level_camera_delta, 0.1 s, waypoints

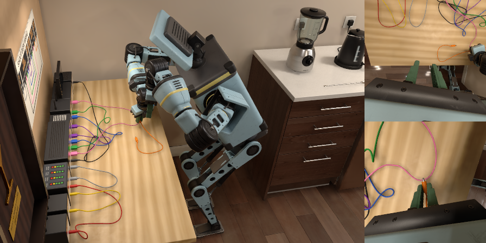R -174 1138 1543, -22 94 27, 78 0 63, 11. L -96 863 1227, -14 99 0, 0 0 100, 31. Base. Camera 1184, 3 59 80, 100 -5 0

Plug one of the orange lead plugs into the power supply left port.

R490460520500501500489 L499500500 B500500500
